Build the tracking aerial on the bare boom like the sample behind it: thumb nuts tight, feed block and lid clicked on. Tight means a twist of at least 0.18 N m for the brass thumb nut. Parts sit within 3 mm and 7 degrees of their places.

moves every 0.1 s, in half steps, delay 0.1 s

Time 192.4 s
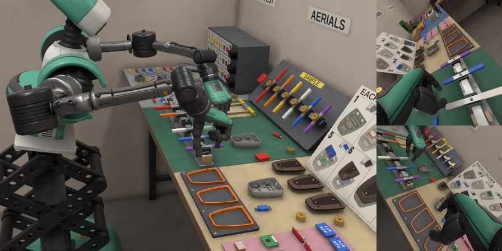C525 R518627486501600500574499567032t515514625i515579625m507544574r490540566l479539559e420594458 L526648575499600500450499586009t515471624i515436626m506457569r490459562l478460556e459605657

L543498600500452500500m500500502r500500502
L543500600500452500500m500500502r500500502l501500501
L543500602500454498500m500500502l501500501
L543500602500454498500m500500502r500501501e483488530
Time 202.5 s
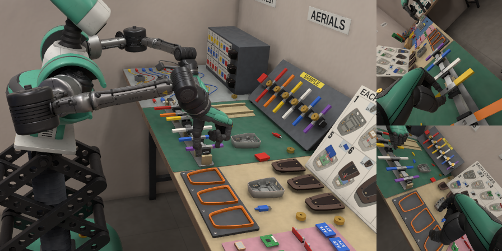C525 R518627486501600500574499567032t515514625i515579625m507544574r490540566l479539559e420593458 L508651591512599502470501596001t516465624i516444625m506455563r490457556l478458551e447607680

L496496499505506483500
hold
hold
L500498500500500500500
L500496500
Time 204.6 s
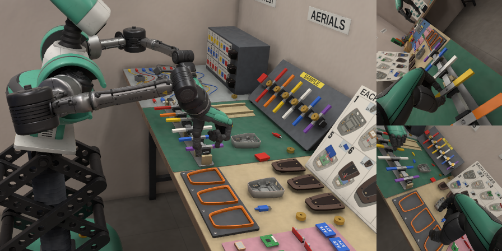C525 R518626486501600500574499567032t515514625i515579625m507544574r490540566l479539559e420594458 L508654591516599502474502597001t515465624i516443625m506455563r490457556l478458551e446608681

L500504500
Lt503483494
hold
hold
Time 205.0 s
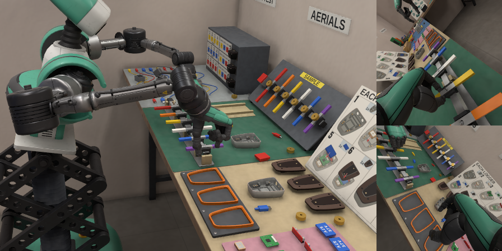C525 R518626486501600500574499567032t515514625i515579625m507544574r490540566l479539559e420594458 L509655591516599502474502597001t515465624i516443625m506455563r490457556l478458551e446608681

Lt501491497i502509497
L500498500t499500500i500500501
Lt500501500i500499500
L500494500t500502500i500499499
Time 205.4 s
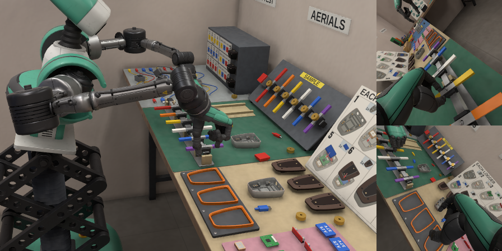C525 R518626486501600500574499567032t515514625i515579625m507544574r490540566l479539559e420594458 L509655591516599502474502597002t515465624i516442626m506455563r490457556l478458551e446608681

L500478500t500502500i500498499
L500458500t500502500i500497500
L498446500t500508500i499491500m500502503r500502503l501502502
L498448500t500507500i499491500m500501504r500503504l500501503
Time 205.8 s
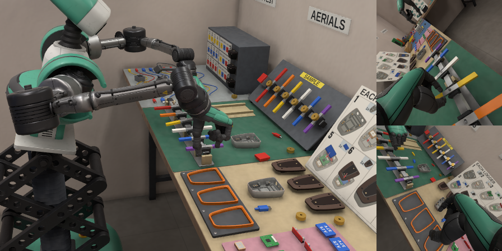C525 R518627486501600500574499567032t515514625i515579625m507544574r490540566l479539559e420594458 L509651591516599502474502597005t515468624i516440625m506455563r490457556l478458551e446607681

L500466500m500501507r500500505l501502506
L500488500r500500504l500501504
Lm500500502r500500502
Lm500500502r500500502l500500502
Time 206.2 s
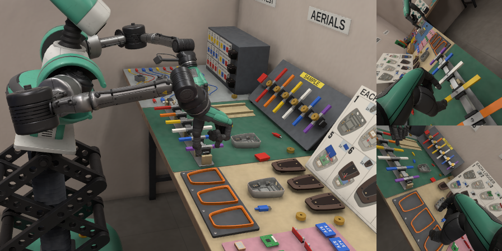C525 R518626486501600500574499567032t515514625i515579625m507544574r490540566l479539559e420594458 L509643591516599502474502597016t515475624i515431625m507456570r490459562l478460556e447604680

Lm500501503r500500502
Lt500504501i500495501m499501507
Lt500515502i500483502m499495525
Lt500527501i503473501m498472545r500501501l501500501
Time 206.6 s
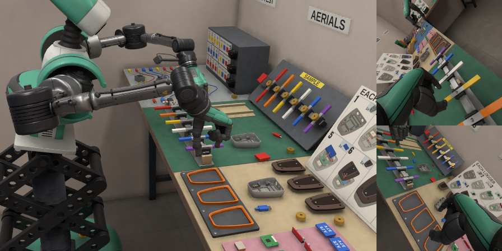C525 R518626486501600500574499567032t515514625i515579625m507544574r490540566l479539559e420594458 L508643591516599502474502597017t515476624i515430626m506457574r490459564l478460558e447604680

Lt500531498i507472498m498448545r500500502
Lt500523497i508481497m500449526r500500502
Lm503463506r500500501
Lm502482500
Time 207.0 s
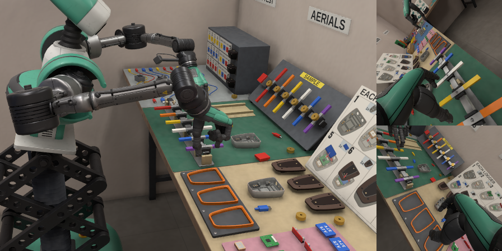C525 R518626486501600500574499567032t515514625i515579625m507544574r490540566l479539559e420594458 L509643591516599502474502597088t515508624i521398625m504411625r490459566l479460559e447604680

hold
hold
L493500517500498500500t500492502i500502501m500503500
L484500538500494500500t500486502i500508501m500509500e473494532
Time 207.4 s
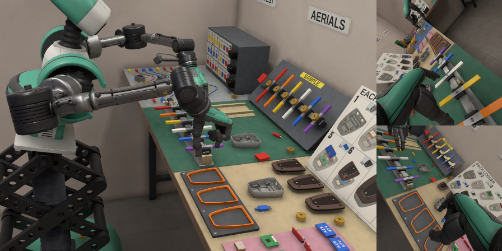C525 R518626486501600500574499567032t515514625i515579625m507544574r490540566l479539559e420594458 L509643591516599502474502597096t515512623i523396625m506394625r490460566l479460559e446604680

L476498565500480502500t500484501i500511500m500512500e454488549
L469498584499462504500t500488500i500510499m500512500
L467500598499448504500t500491500i501509499m500512500
L466498602499442504500t500494500i501511500m500512500
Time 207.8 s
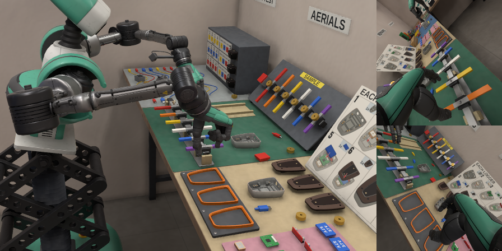C525 R518626486501600500574499567032t515514625i515579625m507544574r490540566l479539559e420593458 L504643604514599504460502592073t515495625i523408626m506406625r490460566l479460559e437602690

L466498602497440504500t500494500i500506500m500511500
L466500602497440504500i500505500m500505500e414494545
L466500604497440504500t500497500i500504500m500503500e416494535
L466500604497438504500t500499500i500501500e416500529
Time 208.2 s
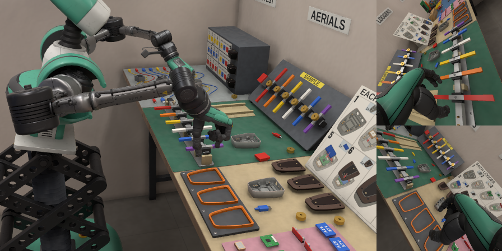C525 R518627486501600500574499567032t515514625i515579625m507544574r490540566l479539559e420594458 L497644626509599507425502566055t515488625i524417625m506419626r490460566l479460559e419601702

L466502602497438504500t500494499i500504500m500505499r500500499l500500499
L464502602497440504500t500499500i500501500m500501500r500501500l500501500
L464502604498440502500t500493499i500505499m500503499r500500499
L462502603498438502500t500501500i500499500m500498500r500500501l500500501
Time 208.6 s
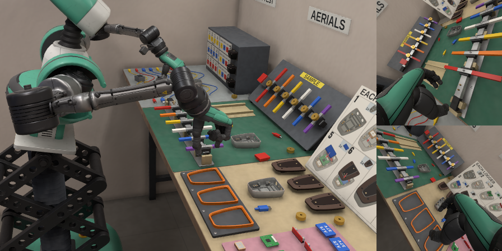C525 R518626486501600500574499567032t515514625i515579625m507544574r490540566l479539559e420593458 L489644648504600508404502527047t515484624i524421625m506422625r490460565l479461559e400603708

L460504603498438502500
L458504603498440502500
L458506601498440502500
L456508600498440502500
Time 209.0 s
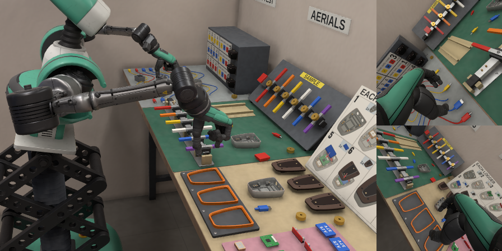C525 R518626486501600500574499567032t515514625i515579625m507544574r490540566l479539559e420593458 L480645670500600506402501482049t515485624i524421625m506421625r490460566l478461560e384606709

L454510600498438502500
L452510600498438500500
L450512598498438500500
L448516597498440500500
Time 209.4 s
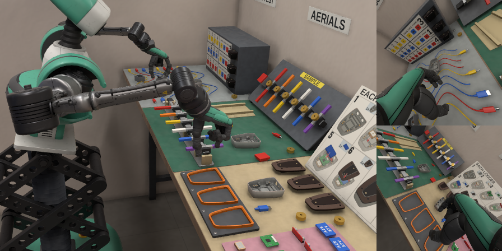C525 R518626486501600500574499567032t515514625i515579625m507544574r490540566l479539559e420593458 L471647691499600503420501441049t515485624i524421625m506420625r490460566l478461560e372608707

L447520593498440500500e463510490
L448524587498444498500e469512491
L454530574500458500500e471510491
L463532557500474500500e473506492
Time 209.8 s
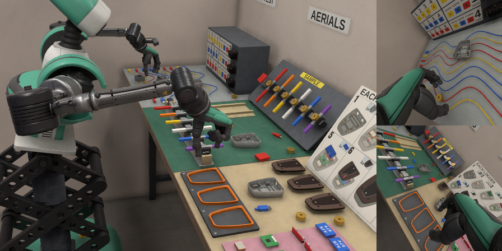C525 R518627486501600500574499567032t515514625i515579625m507544574r490540566l479539559e420594458 L459651711500600500452500412049t515485624i524421625m506420625r490460566l478461560e363610705

L477534533500488500500e483504493
L492528513
L497516504
L500506500
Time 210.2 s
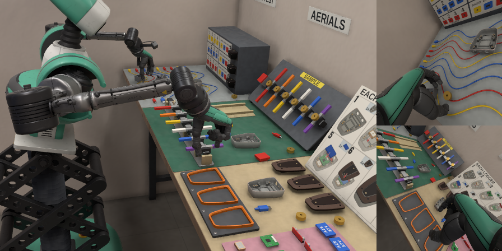C525 R518626486501600500574499567032t515514625i515579625m507544574r490540566l479539559e420593458 L454657719500600500463500407049t515485624i524420625m506420625r490460566l478461560e359611703

hold
hold
L500510498t500497500i500503500m500502500
L500520498t500495500i500505500m500504500
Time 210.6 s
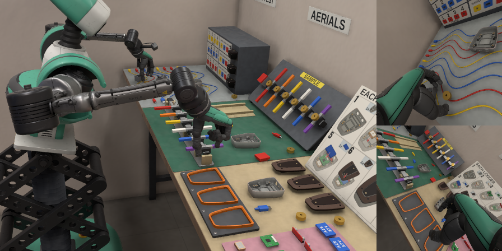C525 R518626486501600500574499567032t515514625i515579625m507544574r490540566l479539559e420593458 L454658719500600500463500407049t515485624i524421625m506420625r490460566l478461560e359611703

L500526500i500505500m500504500
L500524500t500496500i500505500m500504500
L500522500t500497500i500505500m500504500
L500516500t500497500i500505500m500504500
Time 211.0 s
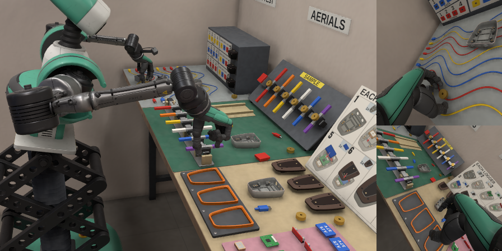C525 R518626486501600500574499567032t515514625i515579625m507544574r490540566l479539559e420593458 L454664718500600500463500407038t515480624i524427625m506425625r490460566l478461560e359611703

L500510500t500497500i500505500m500504500
Lt500496500i500505500m500504500
Lt500496500i500505500m500504500
L500500500t500496500i500505500m500504500
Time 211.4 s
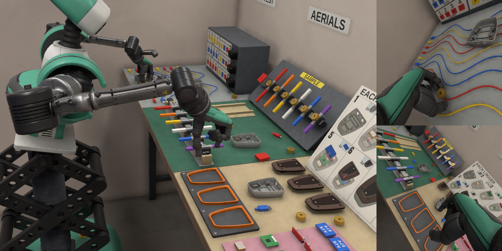C525 R518626486501600500574499567032t515514625i515579625m507544574r490540566l479539559e420593458 L454666719500600500463500407029t515476624i524433625m506431625r490460566l478461560e359611703

Lt500496500i500505500m500504500
Lt500496500i500505500m500504500
Lt500496500i500506500m500504500
Lt500501500i500501500m500504500
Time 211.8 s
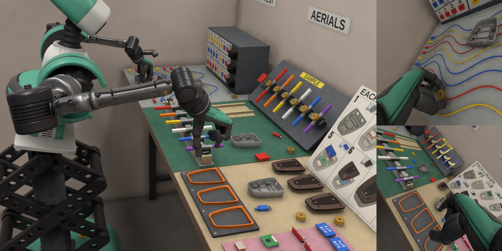C525 R518626486501600500574499567032t515514625i515579625m507544574r490540566l479539559e420593458 L454666719500600500463500407020t515472624i524439626m506436625r490460566l478461560e360611703

Lm500504500
Lt501493499i499504499m500501500r500500499
L500496500t501485496i499508497m500503498r500500497l501500498
L500482500i499507498
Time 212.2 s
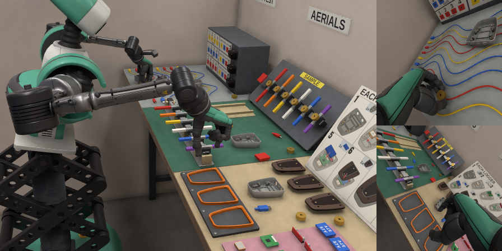C525 R518626486501600500574499567032t515514625i515579625m507544574r490540566l479539559e420593458 L454666718500600500463500407018t515472625i524440626m506438625r490460566l478461560e360611703

L501464494t501486496i498508497m500505497r500500497l501500497
L510450475500496500500t502486496m500506497r500500497
L520448450500494500500i498509497r500500497l501500497
L532456426500492500500t502485496m500507498r500500497
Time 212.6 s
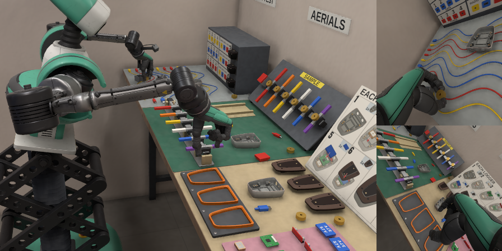C525 R518626486501600500574499567032t515514625i515579625m507544574r490540566l479539559e420593458 L456658715500600500465500406016t515470624i524440625m506437625r490460562l479461556e361610704

L538464411500490500500t502483495i498510497m500507497r500500497l500500498
L541472405500488500500t503481494i498511497m500508497l500500498
L539478403500486502500r500499497l500500498
L539482403500486502500i498511496l500499498e614478510
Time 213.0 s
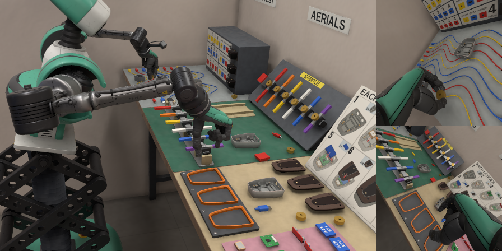C525 R518626486501600500574499567032t515514625i515579625m507544574r490540566l479539559e420593458 L463651696500600500472500404016t515470624i524441626m506437625r490460559l479461553e376608708

L542484401500488500500e615474500
L542484401498488500500e620474486
L540486401498488502500m499508497r499499499l500499499e619474476
L540490401498488502500e615460463
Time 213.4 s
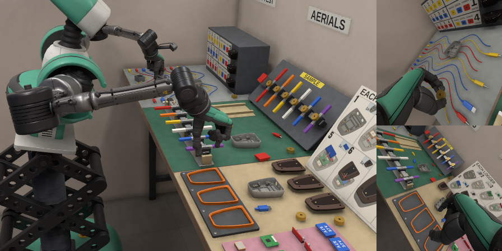C525 R518626486501600500574499567032t515514625i515579625m507544574r490540566l479539559e420593458 L472648675500600500482500402016t515470624i524441626m506437625r490459557l479460552e401603708

L542492401500488500500e611450450
L542490401500488500500t503480494r500498499e602446441
L540494401498488500500e594444430
Re498502500 L542494401498488500500e584434418
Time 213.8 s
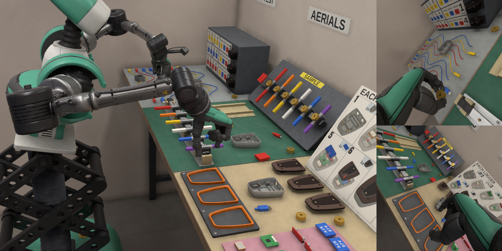C525 R518627486501600500574499567032t515514625i515579625m507544574r490540566l479539559e420593458 L480646654499600500491499400016t515470624i524441626m506438625r490457556l478459551e425594698

L540494401498488500500e573434406
L539494403498488500500e560432398
L536498411498488500500e549440396
L532498424e533450408
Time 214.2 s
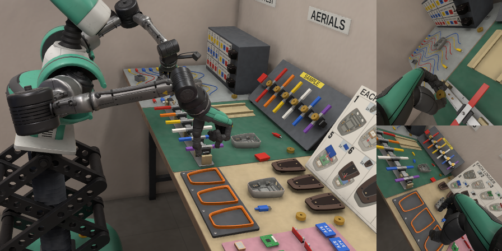C525 R518626486501600500574499567032t515514625i515579625m507544574r490540566l479539559e420594458 L489646633499600499500499400016t515470624i524441626m506437625r490457556l478459551e441580678

L523506441500498498500e526474427
L513510468e516494460
L506514489
L500512500498500500500
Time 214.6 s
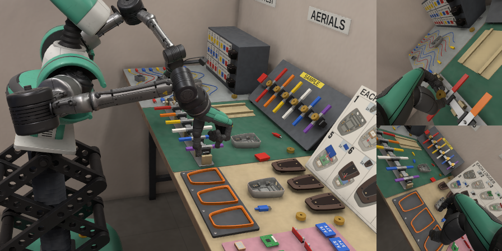C525 R518627486501600500574499567032t515514625i515579625m507544574r490540566l479539559e420594458 L493647622499600499502499400016t515470624i524441626m506437625r490457556l478459551e447573662

hold
hold
hold
hold
hold
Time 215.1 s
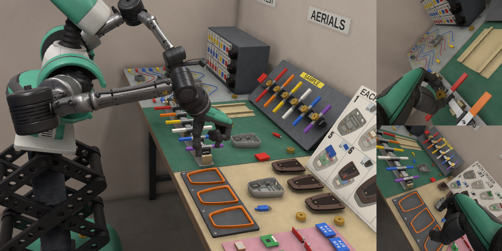C525 R518626486501600500574499567032t515514625i515579625m507544574r490540566l479539559e420594458 L493648622500600499503499400016t515470624i524441626m506437625r490457556l478459551e447574663

L500502500
L502504500500500498500
L502506500
L500506500500500498500
L498506500
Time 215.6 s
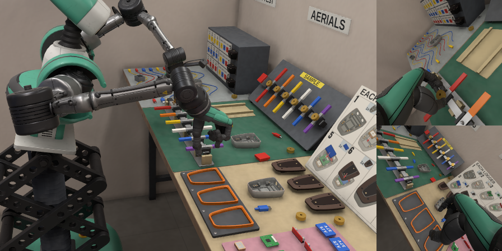C525 R518626486501600500574499567032t515514625i515579625m507544574r490540566l479539559e420594458 L494649622501600499502499400016t515470624i524441626m506437625r490457556l478459551e448574663

L498504500
L500504500
L500506500
L500506500
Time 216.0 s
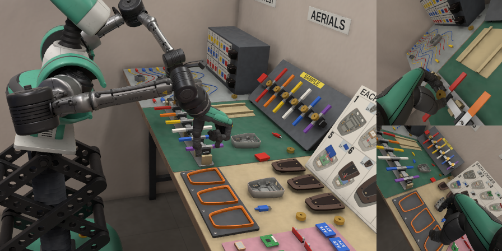C525 R518626486501600500574499567032t515514625i515579625m507544574r490540566l479539559e420594458 L494651622501600499503499400016t515470624i524441626m506437625r490457556l478459551e448575662

L500504500
hold
hold
L500502500502516502500
L500502500501536504500
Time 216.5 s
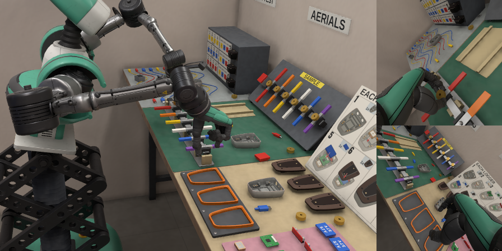C525 R518626486501600500574499567032t515514625i515579625m507544574r490540566l479539559e420594458 L494651622501600499503499400016t515470624i524441626m506437625r490457556l478459551e448575662

L500502498500568502500e477486529
L500502498500594500500
L498502498500608500500
L498502498500610500500e444498576
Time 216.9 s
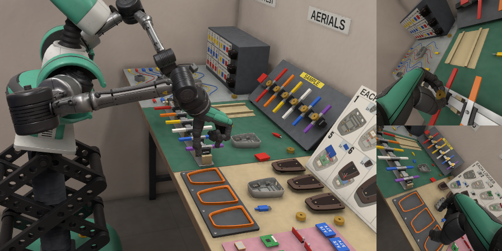C525 R518626486501600500574499567032t515514625i515579625m507544574r490540566l479539559e420594458 L494651622499600500458499409016t515470624i524441626m506438625r490457556l478459551e444573668

L498502498500610500500
L498502500500610502500e430520584
L498504500500612502500
L496504499498610500500e433536568
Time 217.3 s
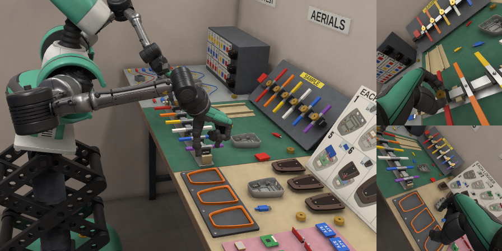C525 R518626486501600500574499567032t515514625i515579625m507544574r490540566l479539559e420594458 L493651622499600500406499467016t515470624i524441626m506438625r490457556l478459551e431575685

L496502499498600500500
L498502502498590500500
L498504502498586500500
L498502500498582500500
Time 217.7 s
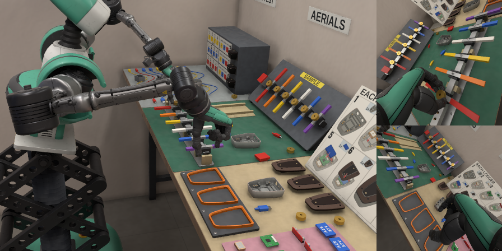C525 R518626486501600500574499567032t515514625i515579625m507544574r490540566l479539559e420594458 L493651622499600501408499539016t515470624i524441626m506438625r490457556l478459551e420582696

L498502500498580500500e507568519
Re500498500 L500504502498584502500e522590514
L500504502500592502500
L498502502500600500500
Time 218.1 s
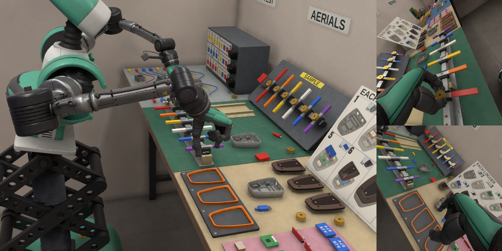C525 R518627486501600500574499567032t515514625i515579625m507544574r490540566l479539559e420594458 L493651622500600500446500584016t516471624i524441626m506438624r490457556l478459551e421595700

L498504502498606502500t500481494l500499500
L500504502498610502500
L500504502500612502500e578518441
L500502502500612502500
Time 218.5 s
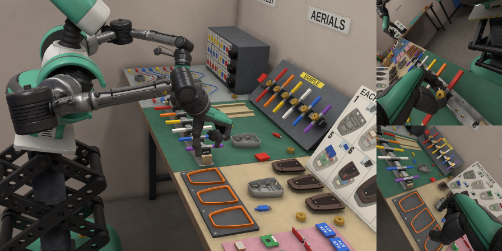C525 R518626486501600500574499567032t515514625i515579625m507544574r490540566l479539559e420593458 L492651622501600500518500598016t516471624i524441626m506438625r490457556l478458551e433604694

L502502500502610502500e573496424
L502502500502610500500e563484423
L502502500502610500500
L502502500502612500500e544470426
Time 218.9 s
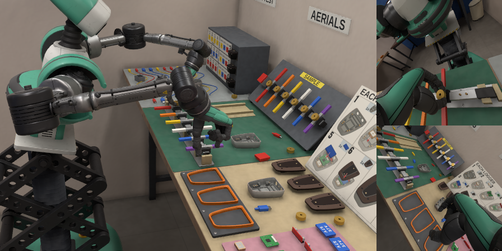C525 R518626486501600500574499567032t515514625i515579625m507544574r490540566l479539559e420594458 L493651623501600499584500555016t515470624i524441626m506438625r490457556l478458551e447603680

L502502498502612500500e532434426
L502502498502590500500e517430440
L500502500502548502500
L500502500
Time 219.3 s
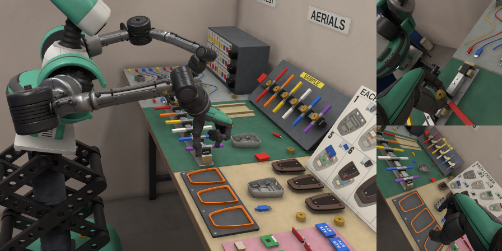C525 R518626486501600500574499567032t515514625i515579625m507544574r490540566l479539559e420594458 L493651623500600498598500483016t516470624i524441626m506438625r490457556l478458551e454593666

hold
hold
L501502496502494498500t500489497i499506498m500504499
L503502494502486498500t500499500i500501500m500501500
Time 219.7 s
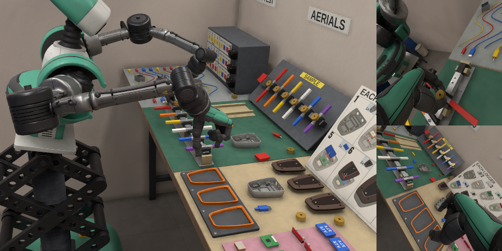C525 R518626486501600500574499567032t515514625i515579625m507544574r490540566l479539559e420594458 L493652623499600498597501476016t515470624i524441626m506438625r490457556l478458551e454592665

L503500494500464500500t500501500i500499500m500499500e497502508
L503500496500438500500t500502500i499499500
L502500498500410498500t500502500i499499499m500499499e479502543
L500500500500390500500t500503500i499499499m500498499e464494561
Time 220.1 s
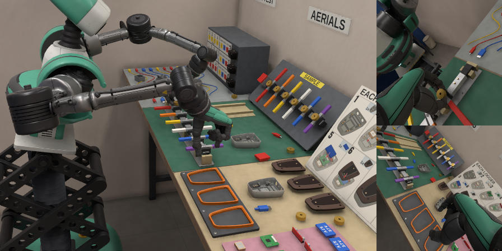C525 R518626486501600500574499567032t515514625i515579625m507544574r490540566l479539559e420594458 L493652623499600499600501501020t515472624i525438626m506435625r490457556l478458551e453593667

L500498502500382500500t500507500i499491499m500492500r500501502l500501501
L500498502500382500500t500505500i499490499r500502506l501502505e439492580
L500498502500382500500m500496500r500501504l500501503
L498498502500382500500i500498500m501500500r500503504l501501505e420478573
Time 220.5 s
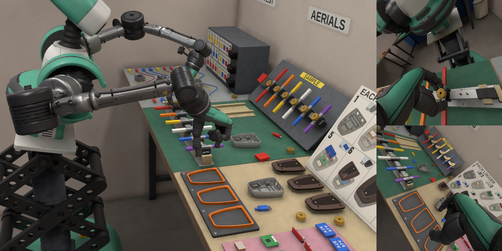C525 R518627486501600500574499567032t515514625i515579625m507544574r490540566l479539559e420594458 L493652623500600500567500574033t515477624i523430625m506429625r490458558l478459553e444592681

L496498501498382500500i500501500r500502504l500500503
L496498501498382498500e414456547
L498498500500390498500i500501500l500500502
L498496500500398498500r500500502e442422497
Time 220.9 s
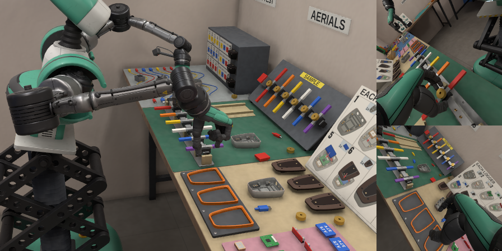C525 R518626486501600500574499567032t515514625i515579625m507544574r490540566l479539559e420594458 L493652623499600500487500599035t515478624i523428625m507429625r490461563l478460557e427586694

L498500500498414498500
L498498500500436498500l501501501
L498498498500450500500r500499501e487410439
L500498500500454500500e493414430
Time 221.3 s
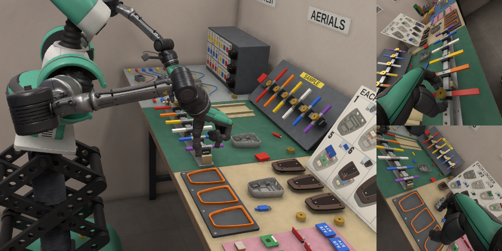C525 R518627486501600500574499567032t515514625i515579625m507544574r490540566l479539559e420594458 L493651623500600500432500573034t515478624i523428625m507429625r490461565l478460559e418570690

L500498502500454500500e495440443
L498500500500452500500e496462459
L498502500500448500500e501476468
L500500498500444500500e508492485
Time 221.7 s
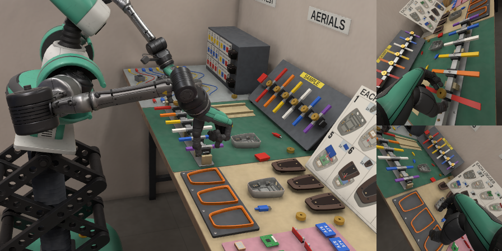C525 R518627486501600500574499567032t515514625i515579625m507544574r490540566l479539559e420594458 L492652622499600500411500546034t515478624i523428625m507429625r490460566l479461559e417556679

L502498498500444500500e516512502
L502498498500436500500e528526513
L500502498500414500500e553544510
L500500498500394500500e579560498
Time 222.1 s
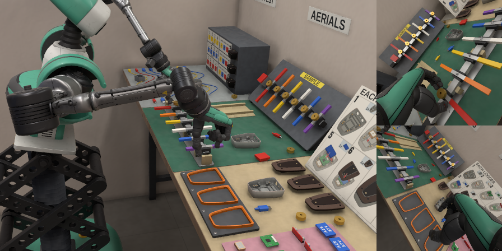C525 R518627486501600500574499567032t515514625i515579625m507544574r490540566l479539559e420594458 L493652622499600500400499505034t515478624i523428625m507429625r490460566l479461559e420558678

L500500498500384500500e588550469
L500500498500382500500
L498504498502382500500e570508416
L499504496502382502500
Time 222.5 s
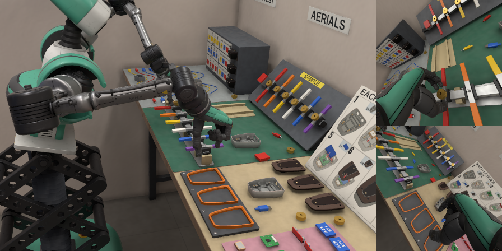C525 R518626486501600500574499567032t515514625i515579625m507544574r490540566l479539559e420594458 L493652622500600499428499431034t515478624i523428625m507429625r490460566l479461559e436567673

L501502496500382502500e552518425
L500502498500396502500
L500500500502440500500
L500500500500480500500
